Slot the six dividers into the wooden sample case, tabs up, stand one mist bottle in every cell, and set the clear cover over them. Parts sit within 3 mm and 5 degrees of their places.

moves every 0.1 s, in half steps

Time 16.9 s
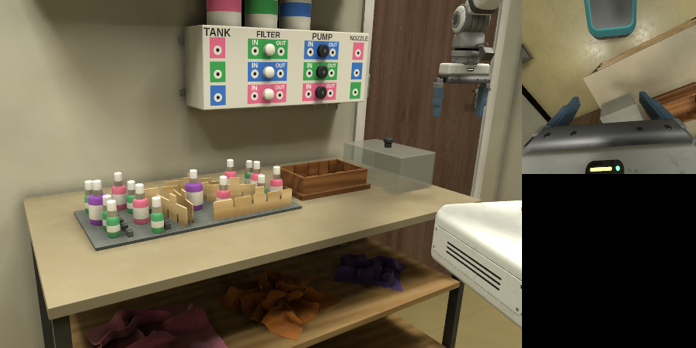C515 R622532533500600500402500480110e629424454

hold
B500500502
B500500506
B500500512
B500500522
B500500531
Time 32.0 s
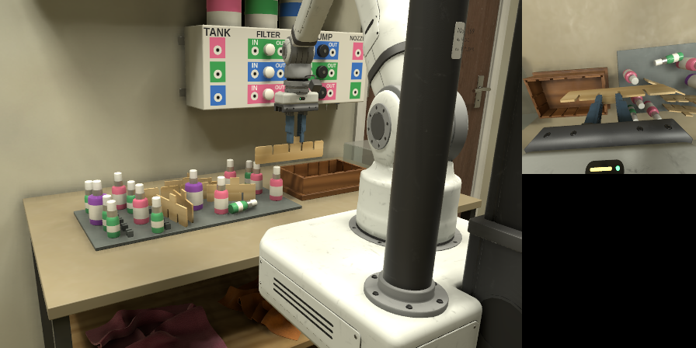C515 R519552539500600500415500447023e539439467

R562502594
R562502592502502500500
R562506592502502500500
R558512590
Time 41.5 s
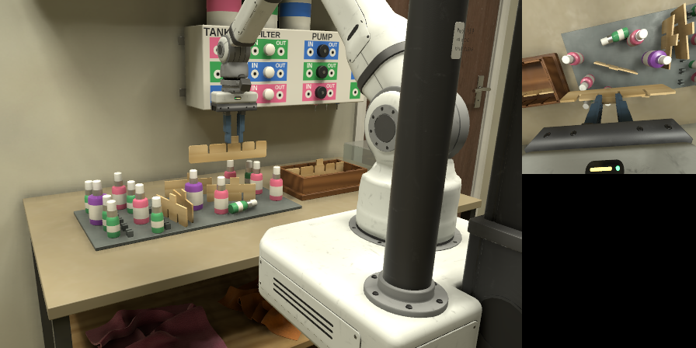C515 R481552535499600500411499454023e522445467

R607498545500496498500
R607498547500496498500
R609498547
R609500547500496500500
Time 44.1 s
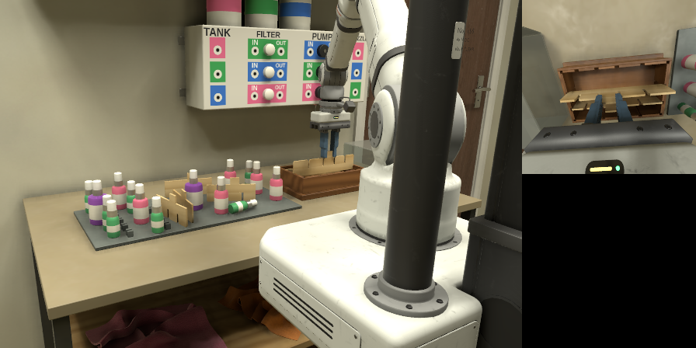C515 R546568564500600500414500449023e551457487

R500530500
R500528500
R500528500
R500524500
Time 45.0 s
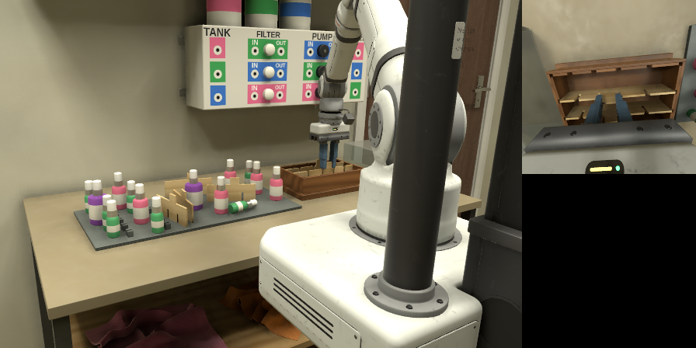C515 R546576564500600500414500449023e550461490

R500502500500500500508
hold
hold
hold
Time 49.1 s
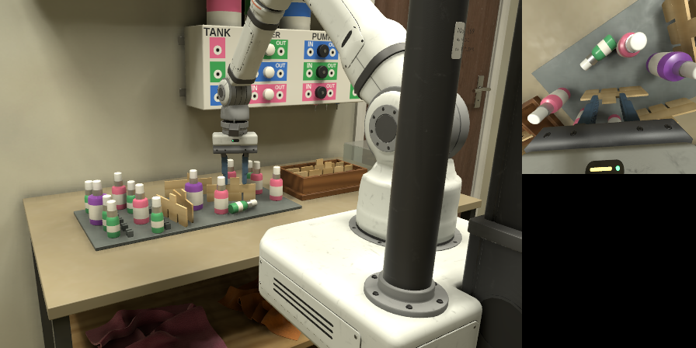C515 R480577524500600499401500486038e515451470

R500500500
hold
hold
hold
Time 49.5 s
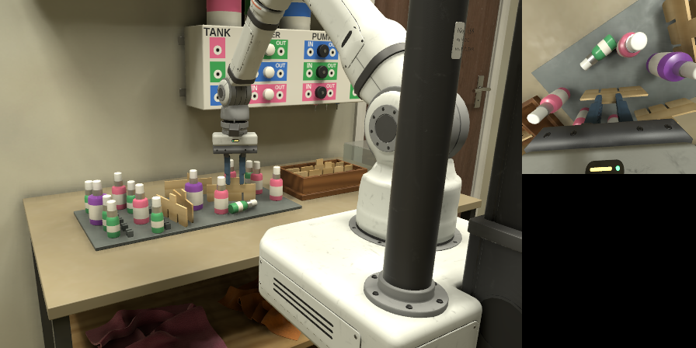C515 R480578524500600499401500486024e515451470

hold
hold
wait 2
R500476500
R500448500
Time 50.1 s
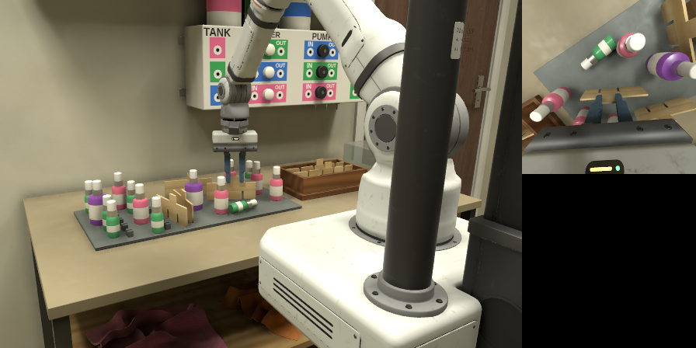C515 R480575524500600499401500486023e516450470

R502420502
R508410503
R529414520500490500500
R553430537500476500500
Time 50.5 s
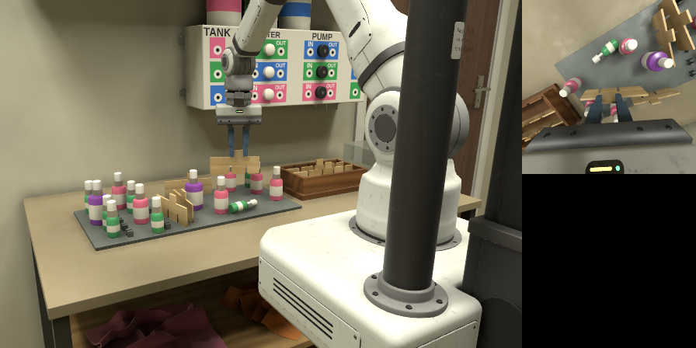C515 R484558526500600500402500481023e521443464

R576454553500458500500
R588474560500444498500
R590488560500434498500
R586496556500430500500
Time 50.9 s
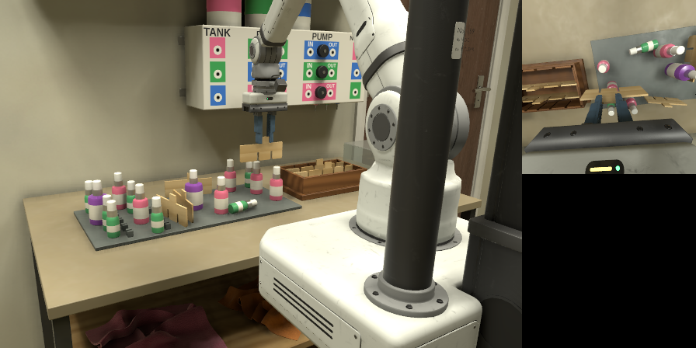C515 R501553538500600499417500444023e530441466

R580500553500430500500
R578500553500430500500
R576498551502430498500
R573498549502430498500
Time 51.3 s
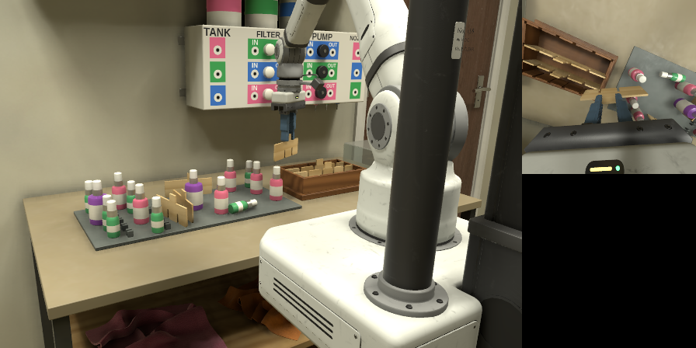C515 R517553549500600500453500412023e537444472

R573498549500430500500
R574498551500430500500
R578500553500430500500
R580498553500430500500
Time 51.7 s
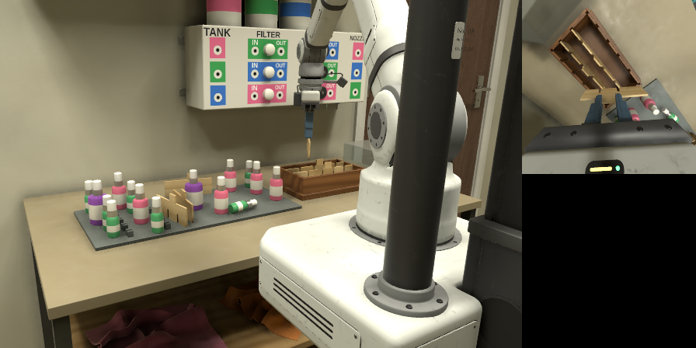C515 R532552560500600500501500400023e543448478

R586500556500430500500
R588502560502432500500
R588510560502442500500
R580520555500454498500
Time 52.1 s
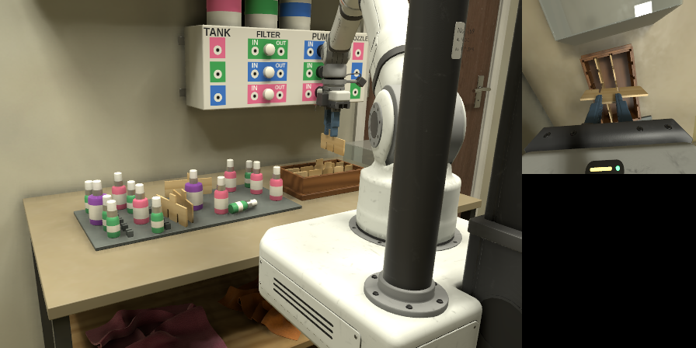C515 R550553572500600500543500410023e552455486

R559528538500472498500
R534528524500486500500
R515518509502496500500
hold
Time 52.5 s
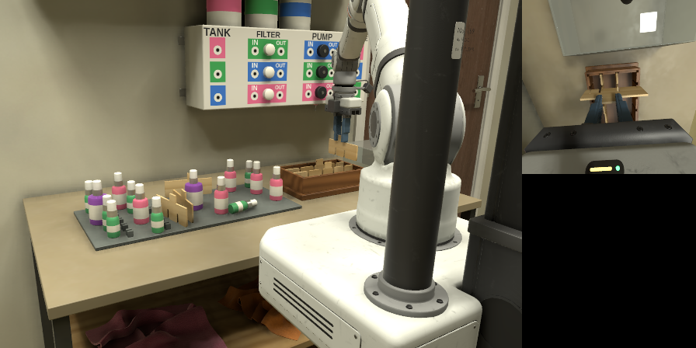C515 R556558576500600500552500414023e556462491

hold
hold
hold
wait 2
R500516498
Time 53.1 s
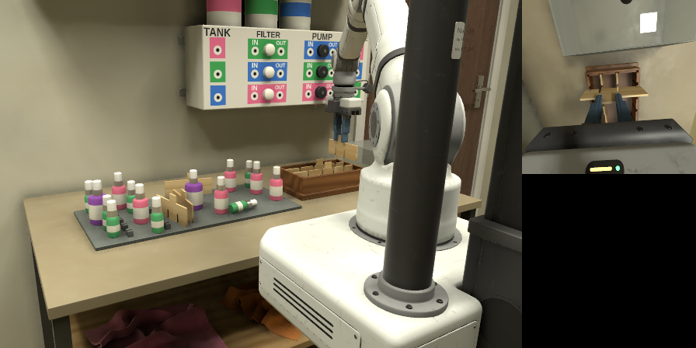C515 R556558576500600501552500414023e556462491

R500532496
R500538496
R500530498
R500526500
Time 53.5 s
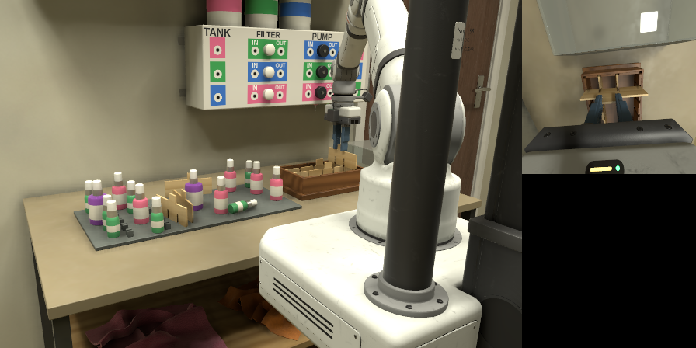C515 R556565576500600501551500414023e556464492

R500526500
R500528500
R500528500
R500530500
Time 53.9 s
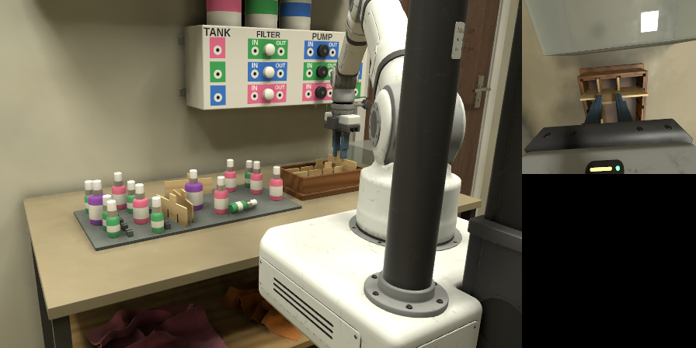C515 R556571576500600501551500414023e556467494

R500530500
R500524498
R500516498
R500508500
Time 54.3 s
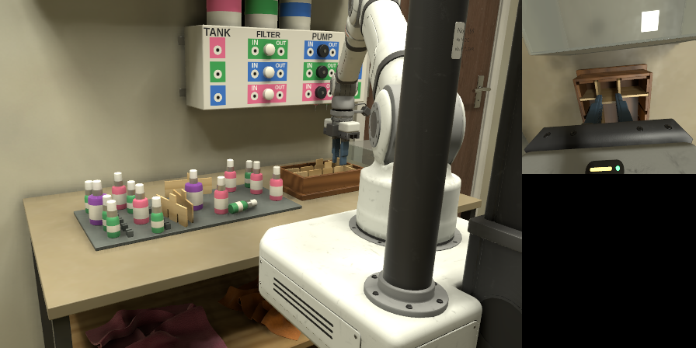C515 R556576575500600501552500414023e556469495

hold
hold
R500502500498500500510
R500502500498500500508
hold
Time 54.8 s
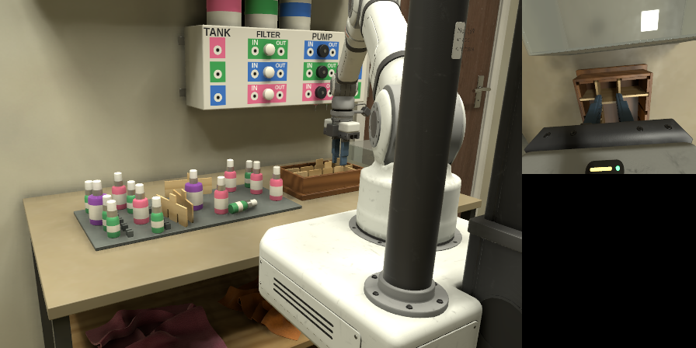C515 R556576576500600500552500414030e556470495

hold
hold
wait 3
R500476500
R496452498500500500507
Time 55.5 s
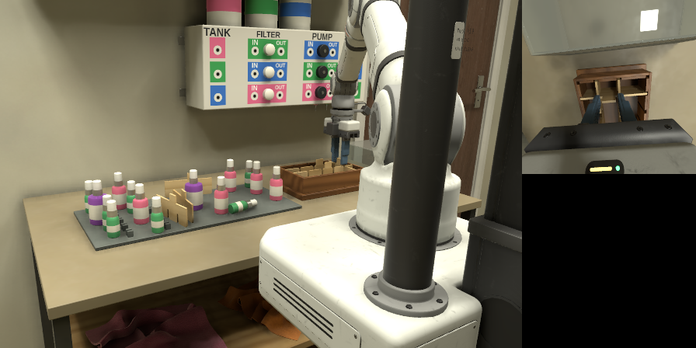C515 R556573576500600500552500414031e556469495

R482432493502502500500
R463432484502508500500
R432446472500520500500
R407464464500532500500
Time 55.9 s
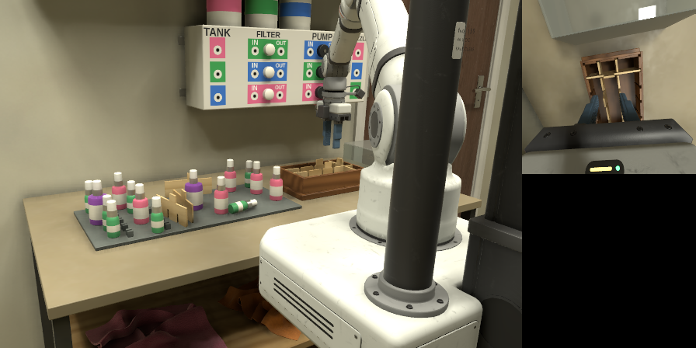C515 R549562573500600501546501411038e552461490

R393484457500544500500
R391496455500550500500
R393504455498556500500
R391506457500560500500
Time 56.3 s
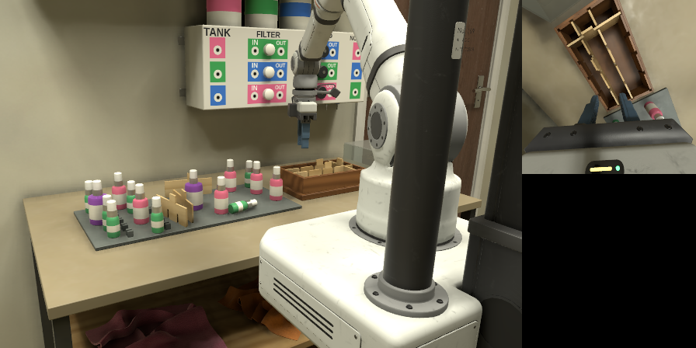C515 R524560563501600500508500400038e541455484

R391506457500562500500
R391504455500564502500
R391504455500568502500
R391504455500568502500
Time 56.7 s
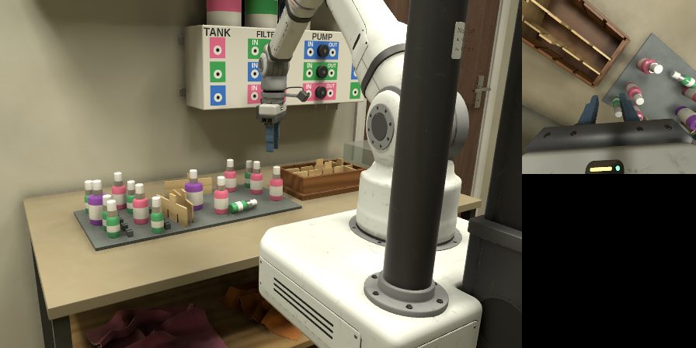C515 R504561555500600500469500405038e530453480

R391504455500566500500
R391504455500566500500
R389506457500564500500
R391506455500560502500
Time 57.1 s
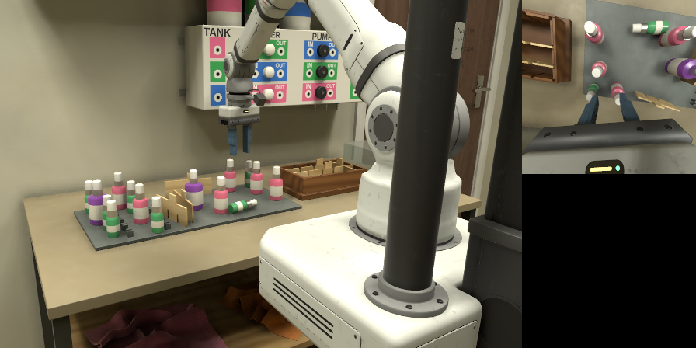C515 R479563544501600500426501432038e519454476

R391506457500554502500
R393508457500548502500
R397518459500540500500
R409526464500532500500
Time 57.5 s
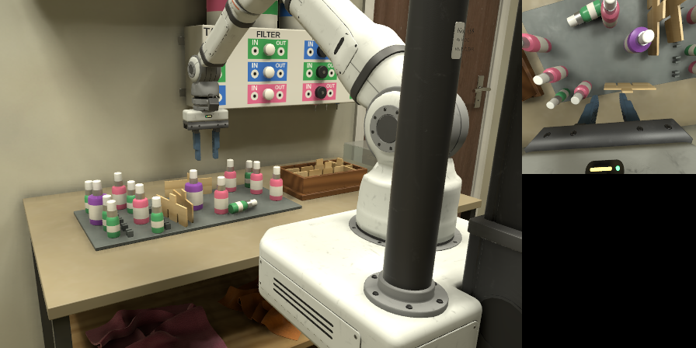C515 R458565535501600500409501459038e508458472

R436530474500518500500
R463528484500508502500
R486518493
hold
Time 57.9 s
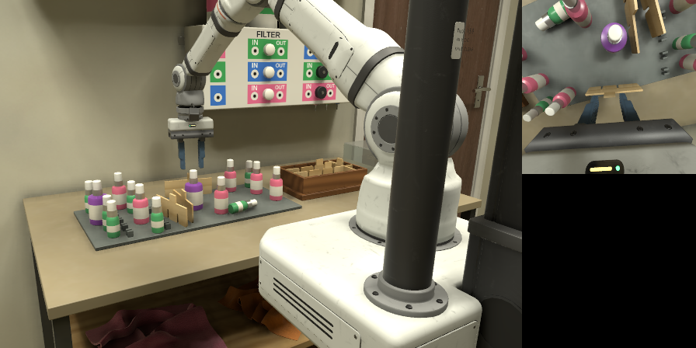C515 R451570532500600500407500464038e502462472

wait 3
R500500500
hold
hold
R500516500
R500532498500498500500
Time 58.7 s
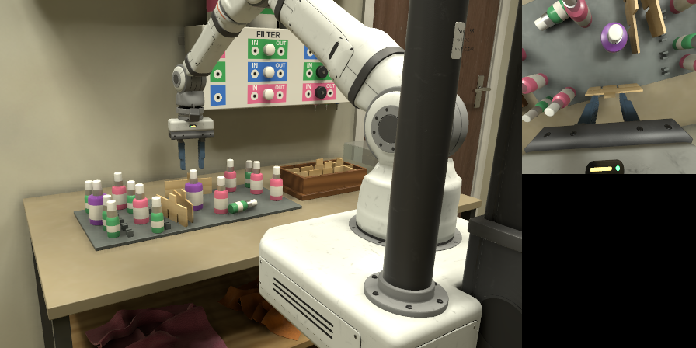C515 R451571532500600500407500464038e502463472

R498540498
R498530498
R500516498
hold
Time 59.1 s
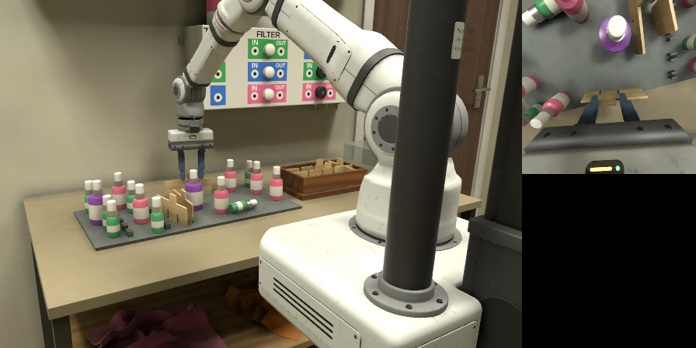C515 R451578532500600500407500464038e500466474

hold
R500500500500500500462
hold
hold
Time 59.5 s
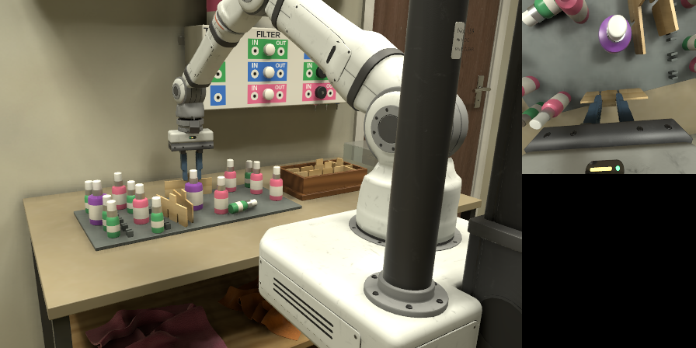C515 R451578532500600500407500464024e500466474

R500498500
hold
hold
hold
R500474500
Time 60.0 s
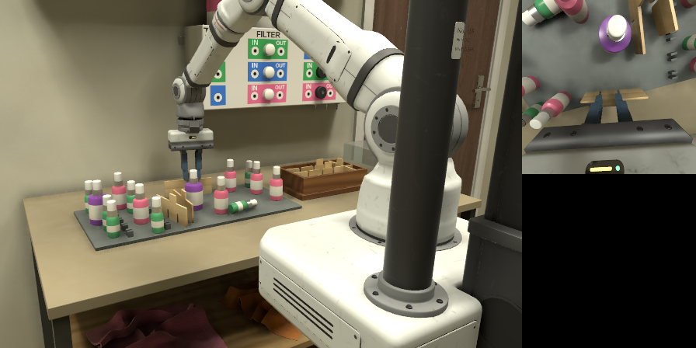C515 R451577532500600500407500464023e500466474

R500448500
R502416500
R506404502
R527408510500494500500
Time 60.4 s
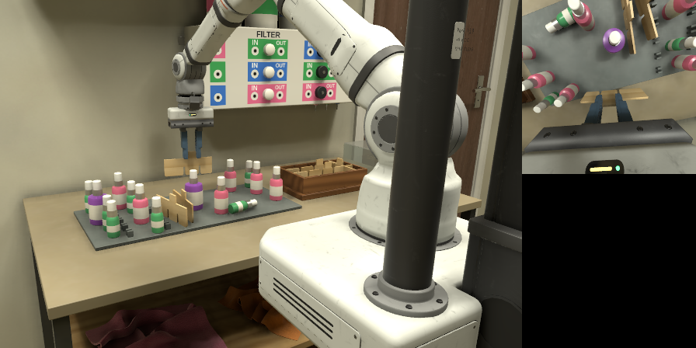C515 R451561532500600500407500463023e504459470

R553426521500484500500
R582450533498472498500
R599470540498460498500
R609488543500448500500
